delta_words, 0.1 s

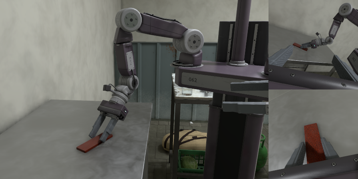R -141 417 794, -44 64 -63, -82 0 58, 45. L 265 198 605, -84 17 52, 49 -19 85, 110. Camera 1318, 0 28 96, 100 1 0

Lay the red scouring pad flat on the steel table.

R left 10 up 10 away 12 tipaway 0 close 9 L left 1 tipaway 0
